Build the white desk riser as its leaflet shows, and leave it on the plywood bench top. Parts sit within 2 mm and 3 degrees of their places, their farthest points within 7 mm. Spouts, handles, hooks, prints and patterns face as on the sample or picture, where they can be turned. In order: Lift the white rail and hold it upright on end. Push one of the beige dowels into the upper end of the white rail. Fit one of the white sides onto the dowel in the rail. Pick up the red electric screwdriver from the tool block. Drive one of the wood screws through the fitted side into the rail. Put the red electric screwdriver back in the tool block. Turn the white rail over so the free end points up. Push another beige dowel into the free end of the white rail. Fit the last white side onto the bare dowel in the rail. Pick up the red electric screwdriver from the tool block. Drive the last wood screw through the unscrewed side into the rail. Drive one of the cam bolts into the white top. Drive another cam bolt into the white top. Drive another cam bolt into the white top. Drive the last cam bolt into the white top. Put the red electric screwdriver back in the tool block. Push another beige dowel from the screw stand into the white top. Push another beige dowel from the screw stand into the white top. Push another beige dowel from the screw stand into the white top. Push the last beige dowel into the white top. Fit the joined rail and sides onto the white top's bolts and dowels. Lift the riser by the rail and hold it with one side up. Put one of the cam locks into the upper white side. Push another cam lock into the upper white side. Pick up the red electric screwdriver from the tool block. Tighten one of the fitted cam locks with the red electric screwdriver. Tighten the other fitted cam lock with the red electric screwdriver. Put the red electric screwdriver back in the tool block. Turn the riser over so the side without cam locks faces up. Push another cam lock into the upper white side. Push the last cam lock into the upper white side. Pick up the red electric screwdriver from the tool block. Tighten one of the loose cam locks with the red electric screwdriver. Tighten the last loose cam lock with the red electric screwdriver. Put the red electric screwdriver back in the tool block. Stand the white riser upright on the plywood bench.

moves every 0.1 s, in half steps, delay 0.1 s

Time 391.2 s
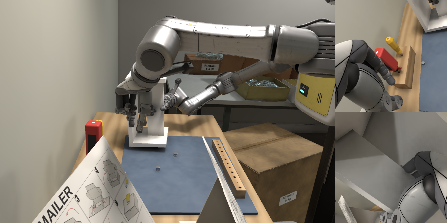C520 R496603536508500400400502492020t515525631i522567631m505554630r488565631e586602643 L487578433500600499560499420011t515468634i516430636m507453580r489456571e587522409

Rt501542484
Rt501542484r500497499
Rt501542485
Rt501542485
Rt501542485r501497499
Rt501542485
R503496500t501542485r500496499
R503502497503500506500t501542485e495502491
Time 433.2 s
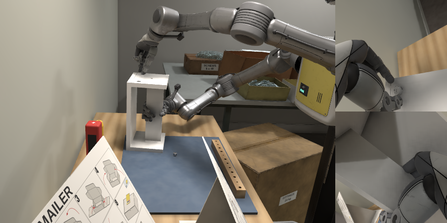C520 R496609535509501400400497491020t515525631i523567631m507555631r489566631e586604640 L481570559479596483545494411013t515469634i516426636m507454579r489456571e567515484

Rt493542484r500497499 L516480476508500500500m500499501
Rt493542484r500495499 L516490473510500502500i500503500
Rt493542484 L515502478508500500500
Rt493542484r500496499 L510510487
Rt494542484r500498500 L507514496
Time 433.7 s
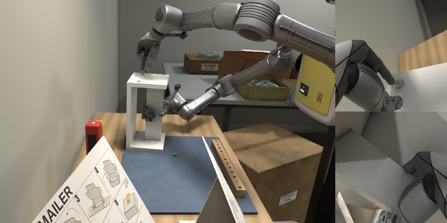C520 R496609535509501400400497491020t515525631i523567631m507555631r489565631e586604640 L484569554478597489545500411012t515469634i516430636m507453580r489456571e567512474

Rt494542484 L504516499
Rt494542484 L504516499
Rt493542484r500499500 L504514499
Rt493542484 L503508497
Rt493542484r500498499 L504508496
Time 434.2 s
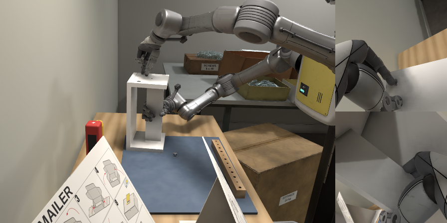C520 R496609535509501400400497491020t515525631i523567631m507555631r489567632e586604640 L484572555478597489546500411011t515469634i516430635m507453580r489456571e566513474

Rt493541484r500497499
Rt493541484r500496499
Rt493541484r500495499
Rt493541485r500496499 L503506497
Rt493541485r500498499 L503502497
Rt493541485 L504494496
Rt493542484r500497499 L506478497
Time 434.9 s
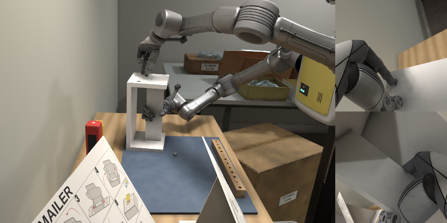C520 R496609535509501400400497491020t515525631i523567631m507555631r489565631e586604640 L484572555478597489545500411011t515469634i516430635m507453580r489456571e566513474

Rt493542484r500496499 L504466499
Rt493541485 L504466499
Rt493541485 L504474496
Rt493541485
Rt493542484i499485495
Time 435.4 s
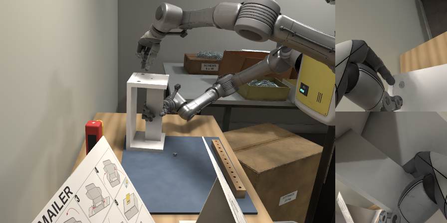C520 R496609535509501400400497491020t515525631i523567631m507555631r489565630e586604640 L484566555479597489545500411012t515469634i516430636m507453580r489456571e567511474

Rt493542485 L504498499
Rt493542485m499493497
Rt493542485i500487497
Rt493542485
Rt493542485m499492497 Lt500501501i500497501m500500502
Rt493542484i499486496 Lt498511502i500486502m499499514
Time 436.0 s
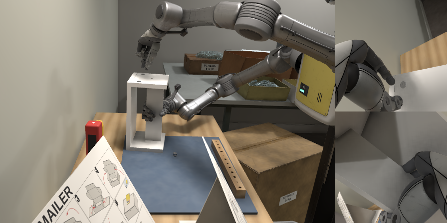C520 R496609535509501400400497491020t515525631i524567631m506555631r489565630e586604640 L484566555479597489545500411012t515469634i516429636m507453580r489456571e567511474

Rt493542485 Lt496525502i502475502m498483539
Rt493542485m500492496 Lt495534499i505467499m497453549
Rt493542485 Lt496529497i507475498m499440537
Rt493542484 Li507484497m502457514
Rt493542484m500493497 Lt499507498m503477502
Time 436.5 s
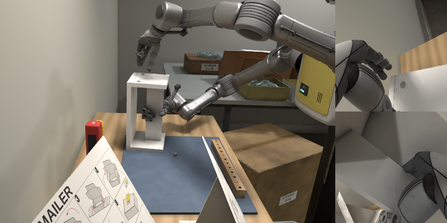C520 R496609535509501400400497491020t515525631i524567631m506554630r489565630e586604640 L484566555479597489545500411099t509508634i523390636m505396636r489456571e567511474

Rt493542484
Rt493542485 Lt500499500i501500500m501500500
Rt493542485m499494498 L502498490501498501500t501495501i501504501m500507500e499502504
Rt493542484 L498498480503494500500t501492501i500507501m500510500e500500497
Rt493542484 L491496456504486499500t502490500i500509500m500511500e499500482
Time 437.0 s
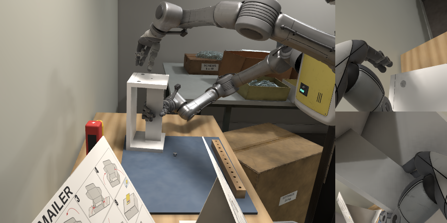C520 R496609535509501400400497491020t515525631i524567631m506555631r489565630e586604640 L483566553479597489547501412094t510504634i526392636m507395635r489456571e568510473

Rt493542484m500492496 L481496432507480496500t502490500i500509500m500511500e498502466
Rt493542484 L473496412509474495500t502490500i500509500m500510500e499502456
Rt493542484m500493497 L471498403509470495500t501495500i500510500m500505500e501502455
Rt493542484m499494498 L471498400509468495500t501496500i500503500m500503500e502504456
Rt493542484 L469498399509468495500t501497500i500502500e502508459
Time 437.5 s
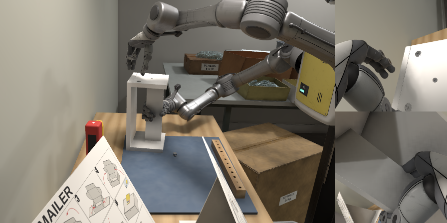C520 R496609535509501400400498491020t515525631i524566631m507555630r489565630e586604640 L477566535485598492564504423069t512492634i525406636m507408635r489456571e568509464

Rt493542484 L469498399507468496500t500499500i500499500e502510462
Rt493542484m500493497 L469498399507468496500t500495500i500503499m500503499r500500498e501510466
Rt493542485 L471500400509468495500t500499500i500500499m500501500r500500501e502512470
Rt493542484 L472508402509470495500i500502500r500500501e499518473
Rt493542484 L472518402507468496500m500499500e496524476
